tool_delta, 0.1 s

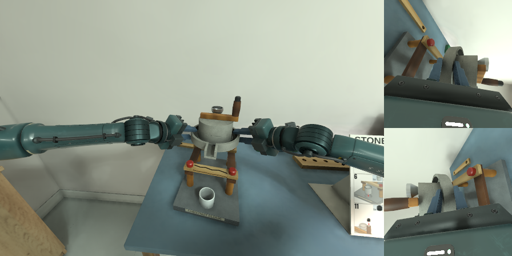R 171 251 428, -53 38 76, 51 86 -7, 28. L -5 251 447, 66 38 64, 52 -86 -2, 28. Base. Camera 476, 0 46 89, 100 0 0

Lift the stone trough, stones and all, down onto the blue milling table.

R500489496503500499472 L500510496497500501472 B499499500
